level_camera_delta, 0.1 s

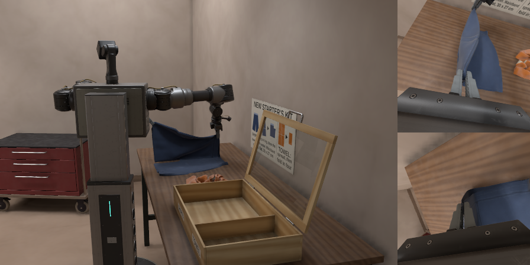R 128 557 2407, 9 93 37, 22 34 -91, 5. L -306 444 2306, 65 74 16, 24 0 -97, 9. Base. Camera 717, 0 22 98, 100 1 0

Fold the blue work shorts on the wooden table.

R500500517501500499495 L499499518500500500491 B485500500
